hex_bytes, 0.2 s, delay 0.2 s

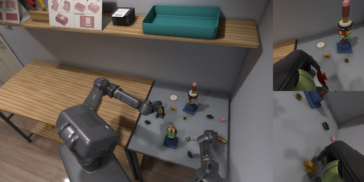R 351 1090 548, 32 94 -11, 31 0 95, 25, tips 15 19 124, 15 74 125, 6 44 75, -10 40 66, -21 39 59. L 68 951 698, 37 93 -6, -17 0 -99, 28, tips 15 -16 125, 15 -74 126, 6 -43 73, -10 -40 65, -21 -39 59. Base. Camera 1889, -8 72 69, 99 11 0

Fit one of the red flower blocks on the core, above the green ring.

800800800800800800BD98008008008008008008008008008008008008008008008D29A07B47CE7FB846BCF800800800800800800800800800800800800800800800800800800
